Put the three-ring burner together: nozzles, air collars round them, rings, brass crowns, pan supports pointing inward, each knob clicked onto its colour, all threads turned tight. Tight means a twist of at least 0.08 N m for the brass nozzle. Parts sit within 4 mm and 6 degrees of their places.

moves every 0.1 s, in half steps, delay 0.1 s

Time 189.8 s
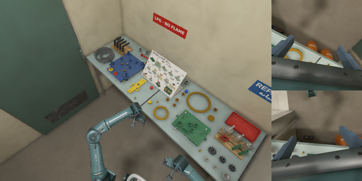C556 R552771286499600500412499547110e599727228 L496771364500600500412500547110e432730327

hold
R500496500 L500496500
R500488500e500488500 L500488500e500488500
R500478500e500476500 L500478500e500476500
R500470500e500468500 L500470500e500466500
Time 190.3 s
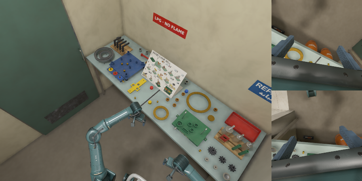C556 R552768286499600500412499547110e599725228 L496768364500600500412500547110e432728327

R500460500e500462500 L500460500e500462500
R500452500e498458499 L500450500e503458500
R500452500e498458499 L500452500e503458500
R500456500e500460500 L500456500e501460498
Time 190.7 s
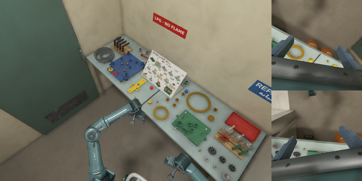C556 R552758286499600500412500547110e599716228 L496758364500600500412500547110e432719327

R500462500e500462500 L500462500e500462500
R500462500e500462500 L500464500e500462500
R500462500e500462500 L500464500e499462502
R500462500e500462500 L500462500e500462500
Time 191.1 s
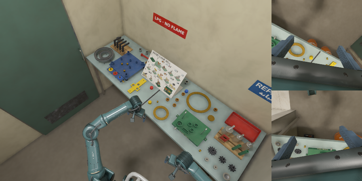C556 R552749286499600500412500547110e599707228 L496749364500600500412500547110e432710327

R500464500e500462500 L500462500e500462500
R500464500e500462500 L500464500e500462500
R500462500e500462500 L500462500e500462500
R500462500e500462500 L500462500e500462500
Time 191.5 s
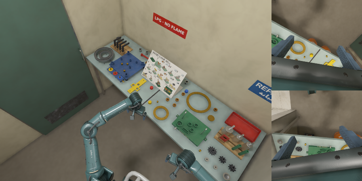C556 R552740286499600500412500547110e599698228 L496741364500600500412500547110e432702327

R500462500e500462500 L500462500e500462500
R500462500e500462500 L500462500e500462500
R500462500e500462500 L500462500e500462500
R500464500e502462501 L500464500e499462502
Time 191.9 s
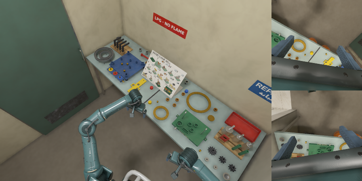C556 R552732286499600500412500547110e599690228 L496732364500600500412500547110e432693327

R500460500e500460500 L500460500e500460500
R500460500e500460500 L500462500e500460500
R500462500e500460500 L500462500e500460500
R500468500e502462501 L500468500e499462502
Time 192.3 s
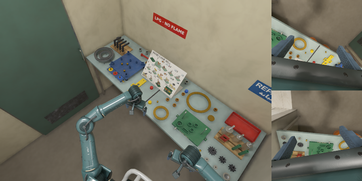C556 R552723286499600500412500547110e599681228 L496723364500600500412500547110e432684327

R500478500e503468500 L500478500e496468502
R500488500e503482500 L500488500e497482500
hold
hold
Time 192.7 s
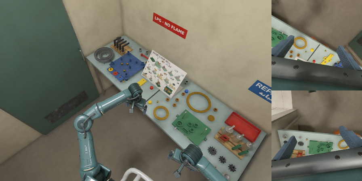C556 R552720286499600500412500547110e599676229 L496720363500600500412500547110e432680327

hold
hold
hold
R522528511500516500460
R545558527500532500460
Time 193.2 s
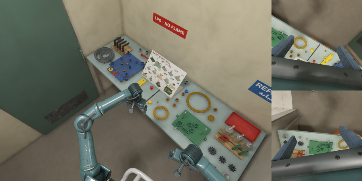C556 R554722287499600500414500551107e600678228 L495720363500600500412500547110e432680327

R560578533500540500460e523528500
R568586536500546500460e523530500
R567588538500550500460e521532506
R568590539501550498460
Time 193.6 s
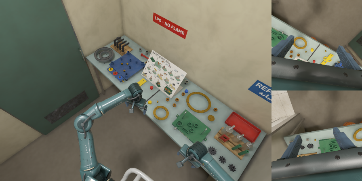C556 R568741294499600499437500577071e605685229 L496720363500600500412500547110e432680327

R568590539501548498463
R568590539502548501500
R569590538502550501500e511532518
R569588538501550498500
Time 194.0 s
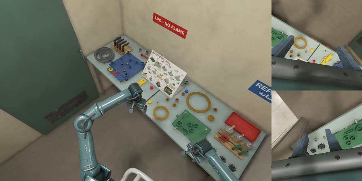C556 R583762303499600500470500595035e609693233 L496720364500600500412500547110e432680327

R568588539501548498500
R565588540501548498500e513556530
R568590539501548498500
R568590539500548500500
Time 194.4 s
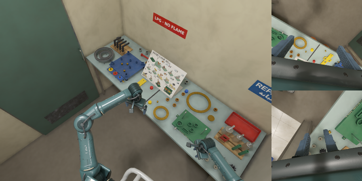C556 R598782311500600499507501600034e611704240 L496720364500600500412500547110e432680327

R567590541503550500500
R567586541503548500500e495564539
R565582537500546500500e491574541
R559578535500544500500e483568545
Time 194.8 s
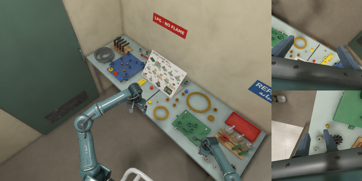C556 R613801319500600499542501591034e609718250 L496720363500600500412500547110e432680327

R547566531503536500500
R536550525503528500500
R519526515
R505506506501504498500
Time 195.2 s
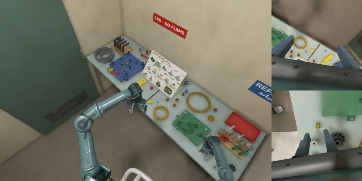C556 R621813324500600500560501580034e606728257 L496720364500600500412500547110e432680327

hold
R499498502500500500500
hold
hold
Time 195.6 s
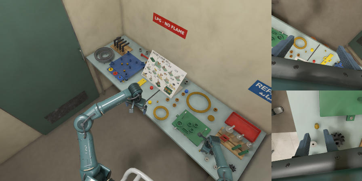C556 R622813324500600500561500580034e605728257 L496720364500600500412500547110e432680327

R500524500
R500548500
R500558500
R499556502
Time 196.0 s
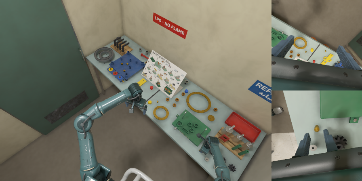C556 R622821324500600500561500580034e604733259 L496720364500600500412500547110e432680327

R499546502
R502532501
R500516500
R500506500
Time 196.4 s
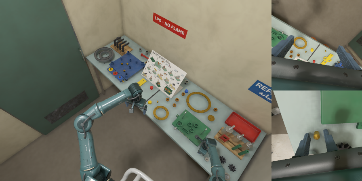C556 R621829324500600500561500580034e601739261 L496720364500600500412500547110e432680327

hold
hold
R500498500500500500476
hold
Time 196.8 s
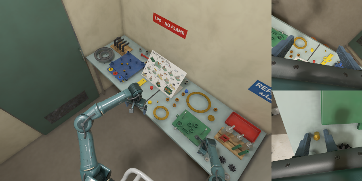C556 R621829324500600500560500580029e601739261 L496720364500600500412500547110e432680327

hold
hold
hold
hold
R500496500500500500495
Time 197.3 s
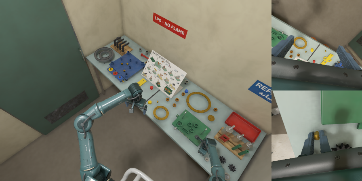C556 R622829324500600500561500580015e601739261 L496720364500600500412500547110e432680327

R500472500500500500504
R499442502500498500500
R490414503500492500500
R476400509500480500500
